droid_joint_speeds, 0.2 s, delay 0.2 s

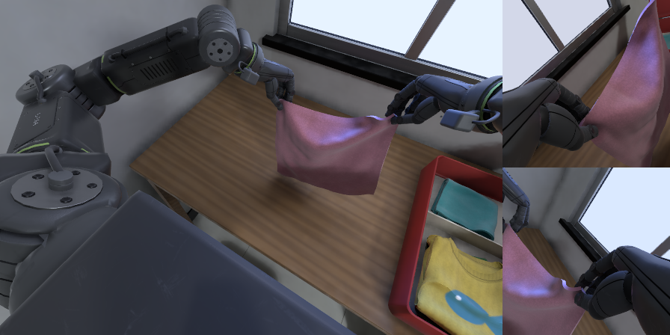R joints 82 44 -68 123 63 -65 51, 489 -27 335, 11 27 -96, 83 51 24, 0, tips 13 36 103, 19 48 105, 3 48 105, -11 41 102, -24 43 92. L joints 55 66 -47 123 76 -62 28, 482 188 268, -1 -24 -97, -89 45 -10, 0, tips 13 -36 103, 18 -48 105, 3 -46 104, -11 -43 102, -23 -45 92. Torso joints 718. Base. Head 32 57. Camera 113 38 615, 46 29 -84, 53 -85 0

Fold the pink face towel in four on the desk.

[0.05, 0.03, -0.11, 0.08, -0.12, -0.09, 0.30, 1.00, 0.000, 0.000, 0.000, 0.000, 0.000, 0.000, 0.000, 0.000, 0.000, 0.000, 0.000, 0.000, 0.000, 0.000, 0.000, 0.17, -0.01, 0.04, 0.08, -0.14, -0.27, 0.13, 1.00, 0.000, 0.000, 0.000, 0.000, 0.000, 0.000, 0.000, 0.000, 0.000, 0.000, 0.000, 0.000, 0.000, 0.000, 0.000, -0.011, 0.000, 0.000, 0.00, 0.00, 0.00]
